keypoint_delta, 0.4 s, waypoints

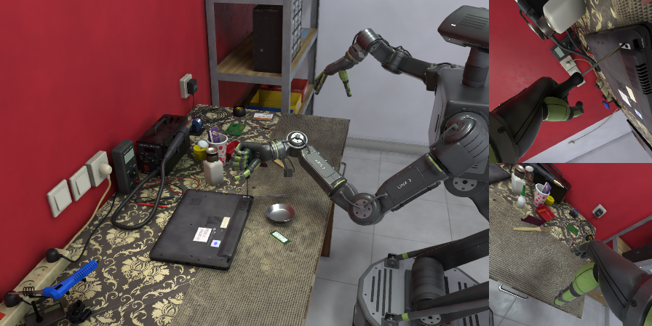R 312 661 1586, 0 100 0, -96 0 29, 96, tips 15 -12 123, 21 106 124, 4 106 125, -13 107 122, -28 104 102. L -51 727 1150, -57 9 -82, 82 -4 -57, 0, tips 34 -44 120, 21 -42 64, 5 -41 64, -10 -37 60, -23 -37 55. Camera 880, -1 52 86, 100 2 0

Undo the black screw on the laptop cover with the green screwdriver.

R500500500 L474507509631493468624493447t500499500i499498498m500501498r500498494l501498496
